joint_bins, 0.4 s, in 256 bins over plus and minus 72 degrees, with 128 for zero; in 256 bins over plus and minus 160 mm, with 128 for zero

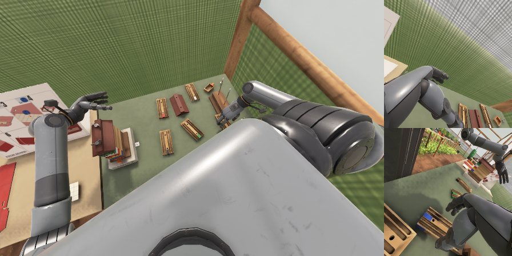R joints -39 57 9 117 93 -69 -87, 264 -389 47, 0 0 -100, 17 99 0, 70, tips 17 3 124, 28 90 125, 6 90 125, -13 40 67. L joints 17 28 -15 99 67 -53 50, 616 88 211, -9 -91 -39, -97 -2 25, 96, tips 17 13 122, 29 -106 123, 6 -107 125, -18 -107 121. Torso joints 760. Base. Camera 100 -34 692, 35 -24 -91, -57 -83 0

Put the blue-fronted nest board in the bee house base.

132 126 122 122 125 130 125 163 128 132 128 128 126 128 128 126 127 128 128 128 128 128 128 128 128 128 128 255 128 128 128 128 128 128 128 128 128 128 128 128 128 128 128 128
